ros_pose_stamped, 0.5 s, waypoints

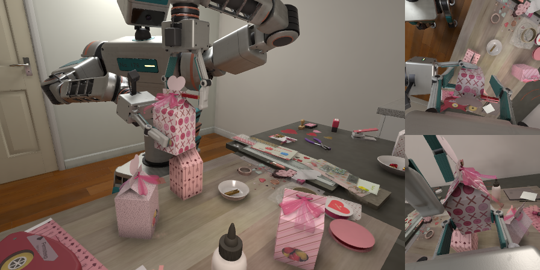R 560 400 943, 24 91 -34, 97 -26 0, 71. L 522 411 1026, 0 0 -100, 26 97 0, 100. Camera 1026 663 1133, -87 -35 -33, -38 92 3
right_pose: {position: {x: 0.5595, y: 0.4002, z: 0.9428}, orientation: {x: -0.650, y: -0.499, z: -0.454, w: 0.349}}
right_gripper: {position: 0.0709}
left_pose: {position: {x: 0.5220, y: 0.4111, z: 1.0255}, orientation: {x: -0.131, y: -0.991, z: -0.001, w: 0.000}}
left_gripper: {position: 0.0999}

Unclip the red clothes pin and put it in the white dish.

right_pose: {position: {x: 0.5595, y: 0.4001, z: 0.9428}, orientation: {x: -0.651, y: -0.498, z: -0.454, w: 0.349}}
right_gripper: {position: 0.0693}
left_pose: {position: {x: 0.5368, y: 0.5054, z: 1.0774}, orientation: {x: -0.144, y: -0.990, z: -0.001, w: 0.001}}
